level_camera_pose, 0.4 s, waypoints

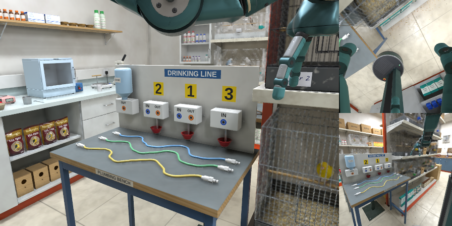R 267 64 447, 3 100 2, -10 3 -99, 148, tips 0 -84 153, 73 42 153, -73 42 153. Base. Camera 1236, 0 24 97, 100 2 0
R567516362503600502490503401148t500500500i500500500m500500500 B500500500

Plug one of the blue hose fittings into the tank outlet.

R567516362503600502490503401092t500537506i470483506m530483506
